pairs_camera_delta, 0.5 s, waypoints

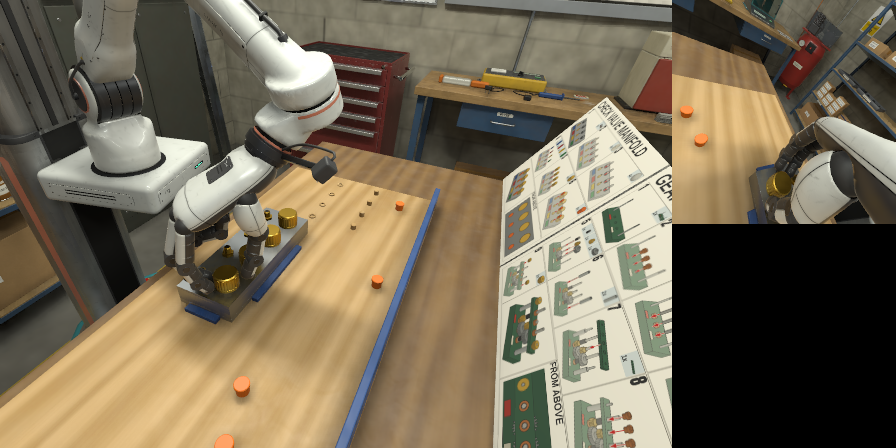R -169 75 528, -6 81 58, -92 18 -35, 40, tips 22 36 177, 33 97 178, 9 97 178, -14 57 92, -30 56 82. Base. Camera 454, 6 -81 -58

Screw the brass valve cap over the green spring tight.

position x=-1 y=-2 z=+0 rotation rx=+3.2 ry=-47.1 rz=-33.3 grip=+1 thumb thumb_x=+0 thumb_y=+0 thumb_z=+0 middle middle_x=+0 middle_y=+0 middle_z=+0 ring ring_x=+0 ring_y=+0 ring_z=+1 little little_x=+1 little_y=+0 little_z=+2 | base forward=+0 left=+0 turn_left=+0.0
